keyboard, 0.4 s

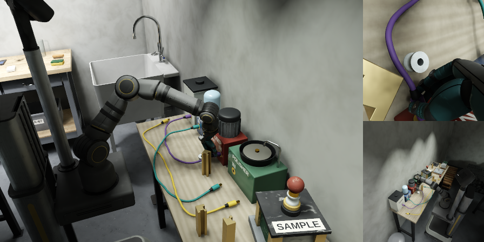R 102 714 952, 45 86 -23, -47 45 76, 10, tips 14 31 103, 19 53 105, 4 54 105. Base. Camera 766, -2 50 87, 100 5 0

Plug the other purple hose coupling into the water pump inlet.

> d1 x10
